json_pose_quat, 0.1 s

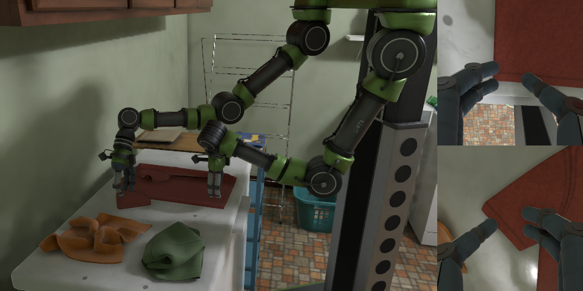R 751 -152 903, -1 0 -100, -47 -88 0, 28, tips 0 -24 146, 12 22 147, -12 22 146. L 451 -70 903, 0 0 -100, -48 -88 0, 26, tips 0 22 145, 12 -21 146, -12 -21 146. Base. Camera 752 999 1496, -26 -90 -36, -96 27 2
{"right": {"position": [0.751, -0.152, 0.903], "rotation": [0.002, 0.970, -0.244, -0.003], "gripper": 0.028, "thumb": [0.000, -0.024, 0.146], "index": [0.012, 0.022, 0.147], "middle": [-0.012, 0.022, 0.146]}, "left": {"position": [0.451, -0.070, 0.903], "rotation": [0.002, -0.969, 0.247, 0.001], "gripper": 0.026, "thumb": [0.000, 0.022, 0.145], "index": [0.012, -0.021, 0.146], "middle": [-0.012, -0.021, 0.146]}, "base": [0.000, 0.000, 0.000]}

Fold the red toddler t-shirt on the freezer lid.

{"right": {"position": [0.757, -0.146, 0.902], "rotation": [0.000, 0.970, -0.245, 0.000]}, "left": {"position": [0.447, -0.069, 0.902], "rotation": [0.002, -0.969, 0.247, 0.002], "middle": [-0.012, -0.020, 0.146]}}
